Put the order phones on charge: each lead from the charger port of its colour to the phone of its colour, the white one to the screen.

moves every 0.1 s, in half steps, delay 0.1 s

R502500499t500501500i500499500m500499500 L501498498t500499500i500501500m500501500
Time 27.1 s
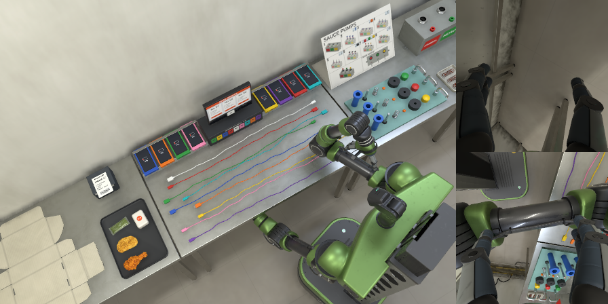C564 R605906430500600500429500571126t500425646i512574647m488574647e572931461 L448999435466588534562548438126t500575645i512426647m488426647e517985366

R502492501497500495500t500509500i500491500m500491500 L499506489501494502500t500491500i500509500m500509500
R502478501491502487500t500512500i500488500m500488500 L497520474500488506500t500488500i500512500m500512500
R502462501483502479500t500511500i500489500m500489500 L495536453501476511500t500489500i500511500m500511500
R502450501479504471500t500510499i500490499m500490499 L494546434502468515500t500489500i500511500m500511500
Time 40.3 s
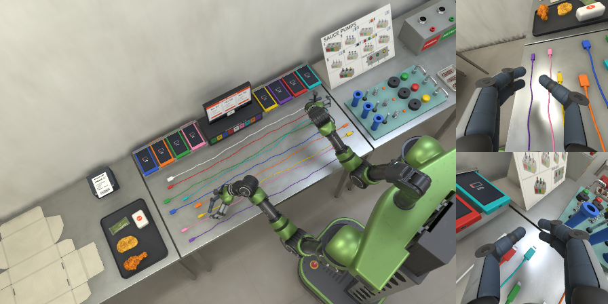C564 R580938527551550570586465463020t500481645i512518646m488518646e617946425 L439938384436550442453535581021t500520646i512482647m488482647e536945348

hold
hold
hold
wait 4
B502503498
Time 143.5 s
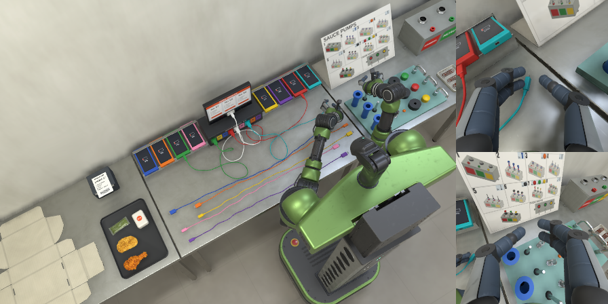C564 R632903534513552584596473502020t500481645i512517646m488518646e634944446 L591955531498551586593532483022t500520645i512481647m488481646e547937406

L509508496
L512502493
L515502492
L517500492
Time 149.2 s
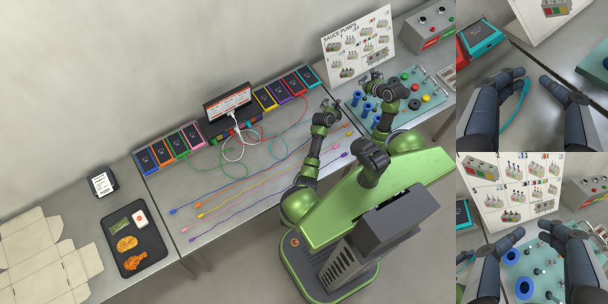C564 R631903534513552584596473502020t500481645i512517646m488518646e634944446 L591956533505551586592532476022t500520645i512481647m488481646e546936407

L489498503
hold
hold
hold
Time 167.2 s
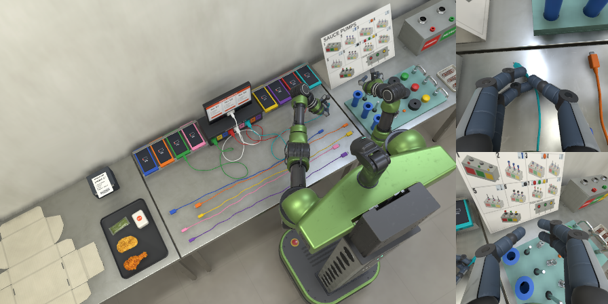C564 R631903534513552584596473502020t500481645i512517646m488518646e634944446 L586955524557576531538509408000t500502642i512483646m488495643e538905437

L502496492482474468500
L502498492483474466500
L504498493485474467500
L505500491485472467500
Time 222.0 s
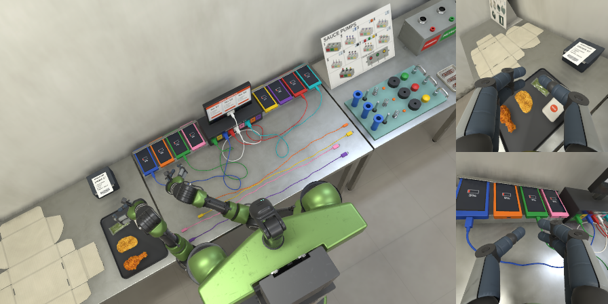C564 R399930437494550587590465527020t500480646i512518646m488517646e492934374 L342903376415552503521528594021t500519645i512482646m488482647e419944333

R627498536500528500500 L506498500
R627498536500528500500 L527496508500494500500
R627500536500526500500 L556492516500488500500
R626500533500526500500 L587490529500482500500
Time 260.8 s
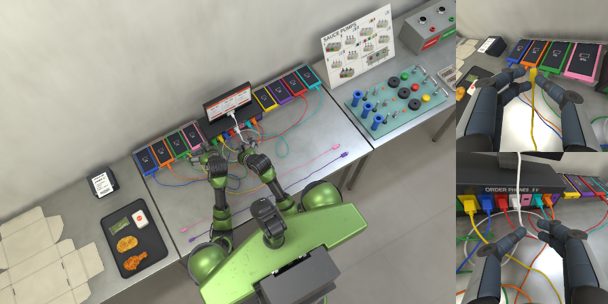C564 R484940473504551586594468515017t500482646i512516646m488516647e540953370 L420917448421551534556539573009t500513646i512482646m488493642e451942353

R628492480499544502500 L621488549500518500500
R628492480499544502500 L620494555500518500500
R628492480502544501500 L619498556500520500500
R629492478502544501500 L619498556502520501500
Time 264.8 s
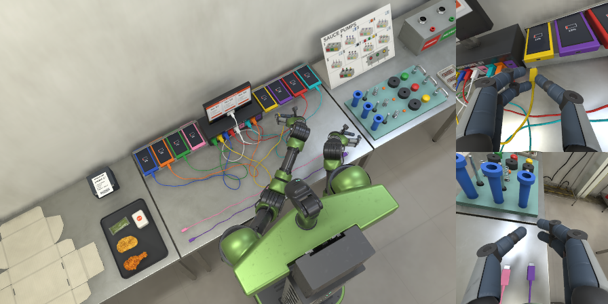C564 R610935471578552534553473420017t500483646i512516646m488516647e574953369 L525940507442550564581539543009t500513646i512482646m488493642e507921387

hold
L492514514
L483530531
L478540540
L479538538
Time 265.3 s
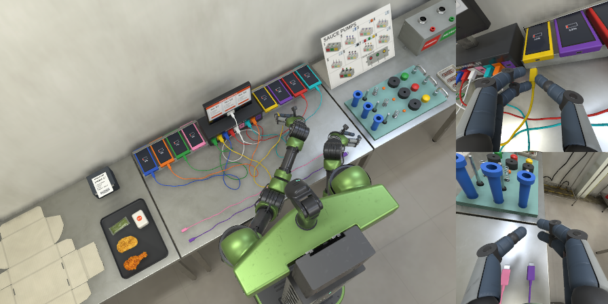C564 R610935471578552534553473420017t500483646i512516646m488516647e574953369 L523942510442550564581539543009t500513646i512482646m488493642e506919388

L485526523
hold
hold
hold
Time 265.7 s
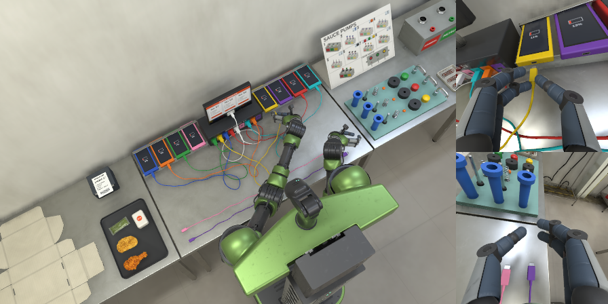C564 R610935471578552534553473420017t500483646i512516646m488516647e574953369 L521948515442550564581539543009t500513646i512482646m488493642e506916392

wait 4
L501496498
hold
hold
hold
L495498503501500498500
L489498509
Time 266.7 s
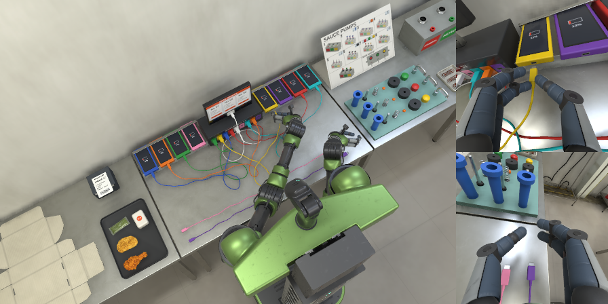C564 R610935471578552534553473420017t500483646i512516646m488516647e574953369 L521947515442550564581539543009t500513646i512482646m488493642e506915392

L488498511
L491498510
L495500505
L494498500
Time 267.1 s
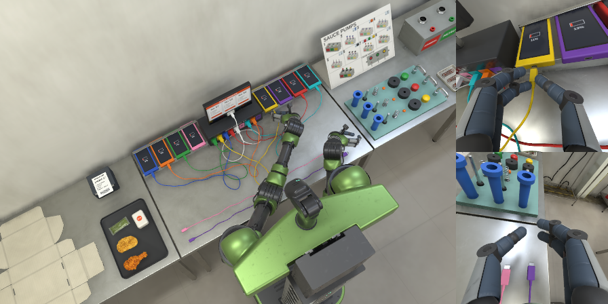C564 R610935471578552534553473420017t500483646i512516646m488516647e574953369 L519947517442551564582538543009t500513646i512482646m488493642e505914393

L496500501
hold
L495500503
L491498504
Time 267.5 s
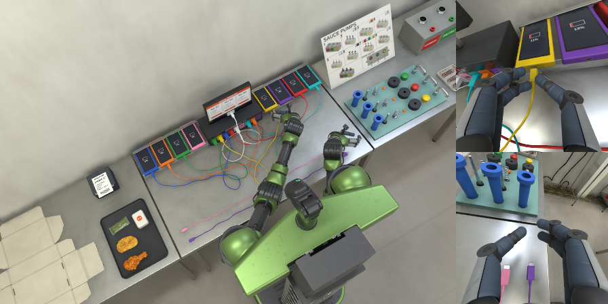C564 R610935471578552534553473420017t500483646i512516646m488516647e574953369 L519948517442551564582538543009t500513646i512482646m488493642e505913394

hold
hold
L493500502
L493500502502500501500
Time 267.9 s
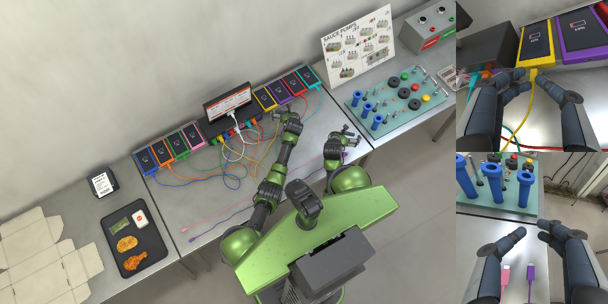C564 R610935471578552534553473420017t500483646i512516646m488516647e574953369 L519947518442551564582538543009t500513646i512482646m488493642e505913394

hold
hold
L490500506
L489500509
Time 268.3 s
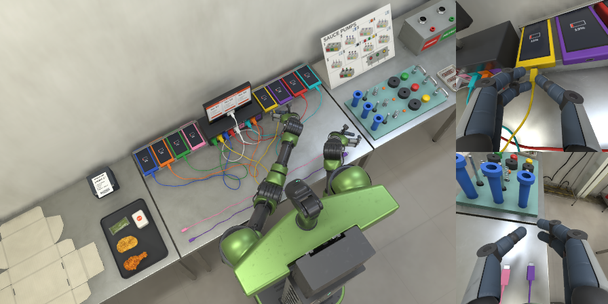C564 R610935471578552534553473420017t500483646i512516646m488516647e574953369 L519948518442551564582538543009t500513646i512482646m488493642e505913394

L486500513
L485498515
L487498511
hold
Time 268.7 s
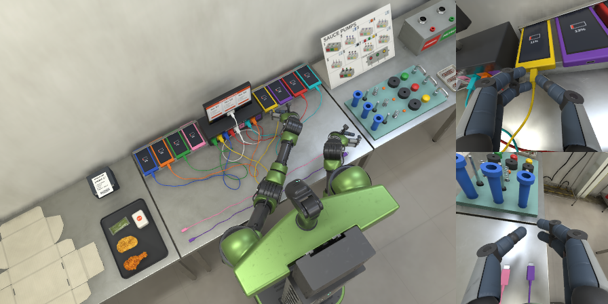C564 R610935471578552534553473420017t500483646i512516646m488516647e574953369 L518948519442551564582538543009t500514646i512482646m488494642e505912395

hold
Rt500498500i500502500m500502500 L493498502t500490496m500521487
L499498498t500496499m500507496
L501498498t500501500i500499500m500499500
L499494496t500502500i500497500m500498500
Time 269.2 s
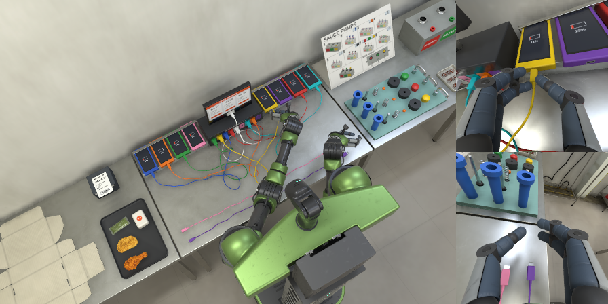C564 R610935471578552534553473420019t500481646i512517646m488517647e574953369 L518948519442551564582538543009t500514646i512482646m488494642e505912395

L502478486t500503500m500497500
L506458473i500499500
L497440445500492500500i500502500m500499500
L479434419500484500500t500503500m500497502
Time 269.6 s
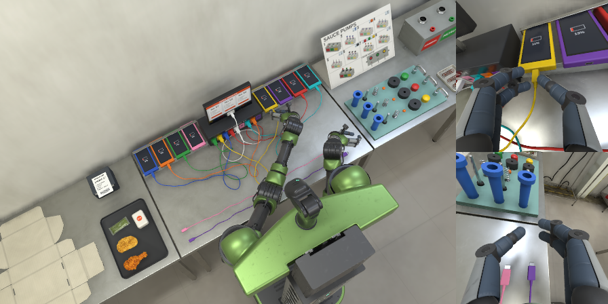C564 R610935471578552534553473420020t500481646i512518646m488518647e574953369 L519945517442550564582538543015t500517646i512480646m488491642e505914393

L461436402502476501500m500495503
L449444394502472501500m500493504
L437458391502468501500t500500499m500494503
L431472391502466501500
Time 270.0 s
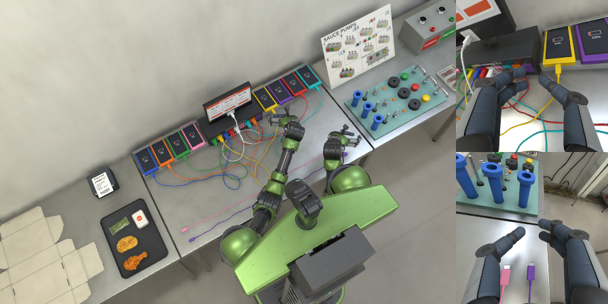C564 R610935471578552534553473420020t500481646i512518646m488518647e574953369 L513934502436550558576538552018t500520646i512482646m488487644e503925384

L425484391502464501500
R494500498 L422492393502464501500m500498501
R476506497500504500500 L420498392500462500500
R452516499500508500500 L418500394500462500500
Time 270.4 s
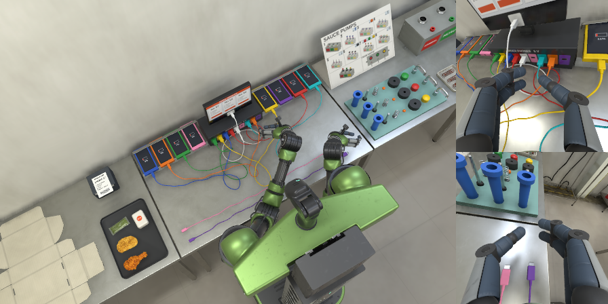C564 R610935471578552534553473420020t500481646i512518646m488518647e574953369 L501930483426550545565537567019t500519645i512482646m488483646e500934375

R423528501500512500500 L418500394502462501500
R404538500500516500500 L418500394502462501500
R402554495500516500500 L418500394502462501500
R413566490500516500500 L418500394500462500500
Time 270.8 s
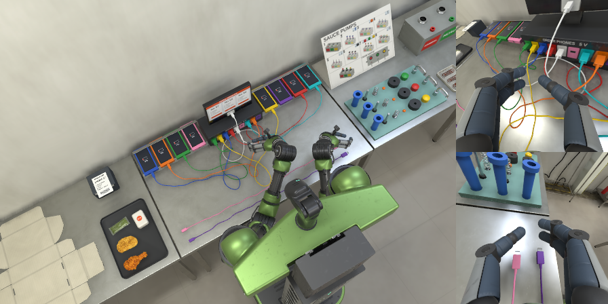C564 R599940472580552529548472417020t500481646i512518646m488518647e575953369 L486930464418550528549536580020t500519645i512482646m488482647e495940366

R437564486500512500500 L420500394502464501500
R461552485500510500500 L420500394501464502500
R480532488 L418500394501464502500
R491516493 L417500396500462500500
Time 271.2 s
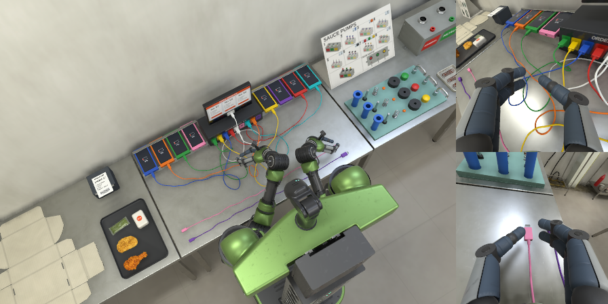C564 R586951470583552522540472413020t500481646i512518646m488518647e576953369 L472930446414550511531535589020t500519645i512482646m488482647e490945358

L417500396500462500500
L417498396500462500500
L418500394502464501500
L420500394502464501500
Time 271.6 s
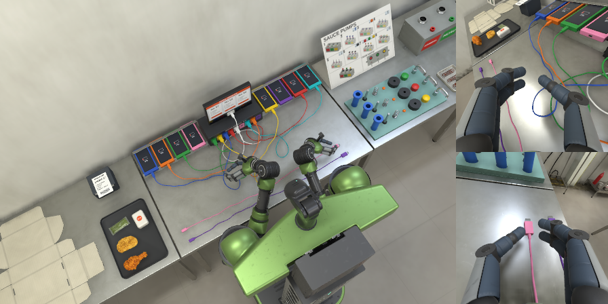C564 R585953469583552521539472412020t500481646i512518646m488518647e576953369 L457930427414550492511534593020t500519645i512482646m488482647e484949350

L418500394502464501500
L417500396500464500500
L417498396500464500500
L419500396500464500500
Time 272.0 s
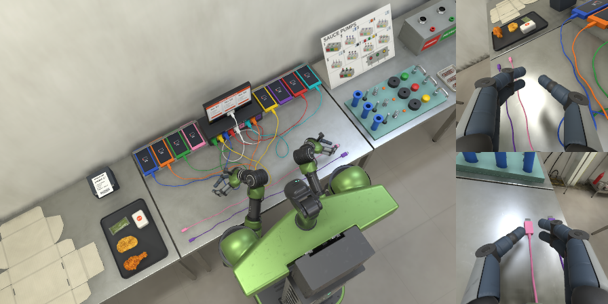C564 R585953469583552521539472412020t500481646i512518646m488518647e576953369 L443930408418551474491533594020t500519645i512482646m488482647e479952341

L419508398501464502500
L415522403501464502500
L414542413502466501500
L413560426502468501500
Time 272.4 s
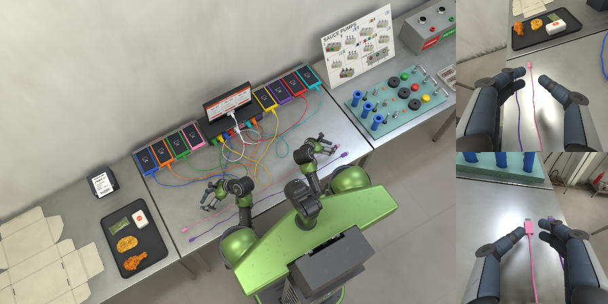C564 R585953469583552521539472412020t500481646i512518646m488518647e576953369 L428932390425551457470533590020t500519645i512482646m488482647e476953332

L418578437500468500500
L423586449502468501500
L438580462502472501500
L455564475502478501500
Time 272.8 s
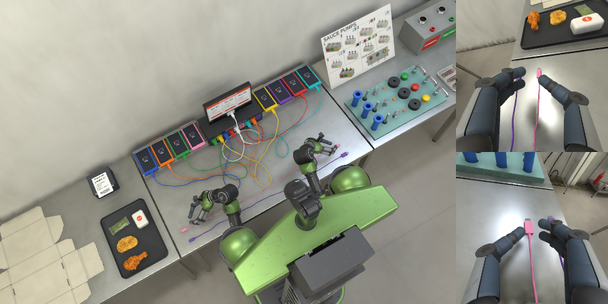C564 R585953469583552521539472412020t500481646i512518646m488518647e576953369 L413944378436551443453532582020t500519645i512482646m488482647e476953323

L477540487
R501498498
L499504498
L501500498500500500500
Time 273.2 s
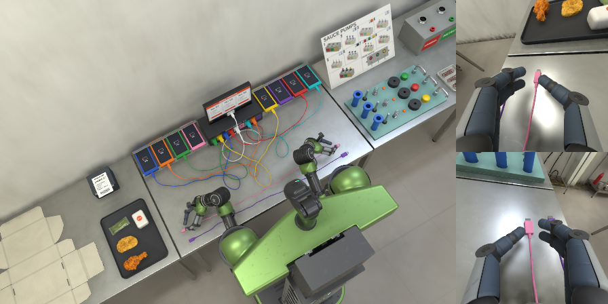C564 R585953469583552521539472412020t500481646i512518646m488518647e576953369 L407953375442552437445532577020t500519645i512482646m488482647e476953322

hold
L500498500
L500498500
hold
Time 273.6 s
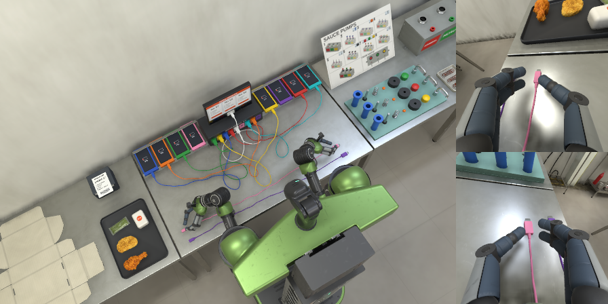C564 R585953469583552521539472412020t500481646i512518646m488518647e576953369 L407953375442551437445532577020t500519645i512482646m488482647e476953322

R502500499
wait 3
R510512503 L493512494
R517524507500498500500 L489524488
R517532507 L489532488500498500500
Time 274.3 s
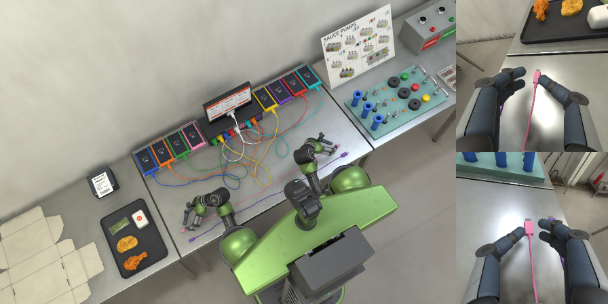C564 R586954470583552521539472413020t500481646i512518646m488518647e576953368 L407954374442551437445532577020t500519645i512482646m488482647e476953322

R510528503 L494530492
R502520501 L499520496
hold
hold
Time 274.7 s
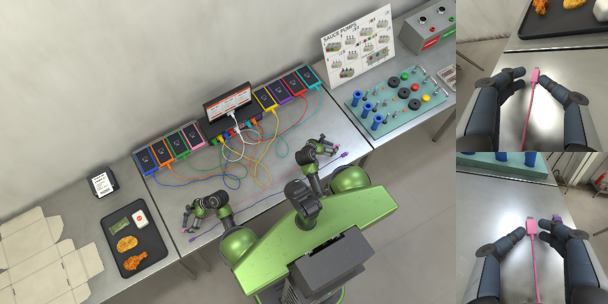C564 R588958471583552522540472413019t500482645i512518646m488518647e577953366 L406958373442551437444532577020t500519645i512482646m488482647e477953320

hold
Rt500498500 Lm500519493
Lt500489500m500525487
Lt500480495m500523487
Rt500497501 Lt500482495m500517487
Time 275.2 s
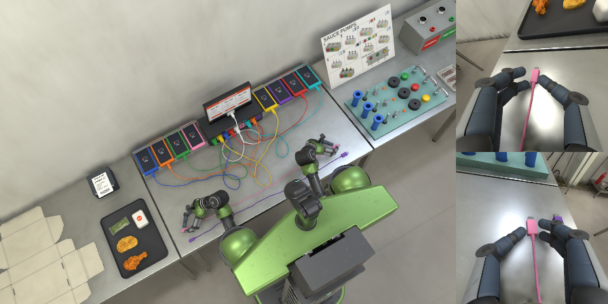C564 R588959471583551522540473413019t500482645i512518646m488518647e577953366 L406959373442551437444531577012t500517645i512482646m488495642e477953320

Lm500525482
Rt500496501 Lt500488495m500528481
hold
hold
